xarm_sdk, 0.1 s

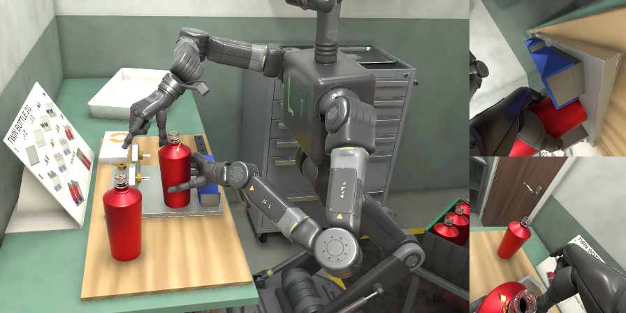R 523 84 221, 18 9 -98, 85 48 20, 73, tips 13 -13 122, 15 106 124, 6 44 74, -10 40 66, -22 39 59. L 451 75 97, 95 -13 -30, 14 99 3, 70, tips 16 -2 125, 21 -89 128, 4 -85 126, -13 -89 122, -28 -99 105. Base. Camera 554 1194 762, -21 -86 -46, -98 21 5
right.set_servo_cartesian([522.5, 84.4, 221.3, 168.4, 0.4, 119.1])
right.set_gripper_position(642)
right.move_thumb(13.1, -12.7, 122.5)
right.move_index(15.2, 106.0, 123.6)
right.move_middle(6.4, 43.6, 74.1)
right.move_ring(-9.7, 40.1, 66.1)
right.move_little(-21.7, 38.9, 59.3)
left.set_servo_cartesian([450.6, 74.5, 97.5, 174.1, 72.6, 166.2])
left.set_gripper_position(617)
left.move_thumb(15.9, -2.5, 125.2)
left.move_index(21.0, -89.3, 128.0)
left.move_middle(4.4, -85.2, 126.0)
left.move_ring(-12.7, -88.5, 121.6)
left.move_little(-28.0, -99.1, 105.1)
base.move(0.0, 0.0, 0.0)

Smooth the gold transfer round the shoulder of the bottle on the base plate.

right.set_servo_cartesian([524.9, 88.1, 227.9, 168.1, 0.3, 119.0])
right.set_gripper_position(640)
right.move_thumb(15.5, -12.5, 122.7)
right.move_index(15.5, 106.4, 123.2)
right.move_middle(6.4, 43.7, 74.1)
right.move_ring(-9.7, 40.1, 66.2)
right.move_little(-21.5, 38.8, 59.3)
left.set_servo_cartesian([451.7, 74.7, 97.6, 174.6, 72.4, 166.8])
left.set_gripper_position(486)
left.move_thumb(13.2, -54.1, 116.2)
left.move_index(21.1, -67.2, 128.1)
left.move_middle(4.8, -64.4, 120.9)
left.move_ring(-12.7, -86.5, 121.6)
left.move_little(-28.5, -96.3, 106.3)
